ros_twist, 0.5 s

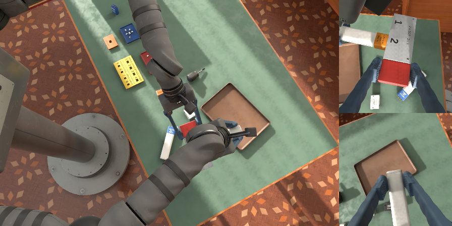R 753 56 214, 46 32 -82, 46 -88 -9, 30. L 607 47 213, 37 -49 -79, -86 -51 -8, 54. Camera 566 -124 1055, -4 25 -97, 99 11 -1

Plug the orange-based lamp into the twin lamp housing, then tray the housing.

right_twist: {linear: {x: -0.002, y: -0.001, z: -0.001}, angular: {x: 0.00, y: 0.01, z: 0.00}}
right_gripper: {position: 0.054}
left_twist: {linear: {x: 0.003, y: 0.002, z: 0.000}, angular: {x: 0.01, y: -0.01, z: 0.02}}
left_gripper: {position: 0.044}
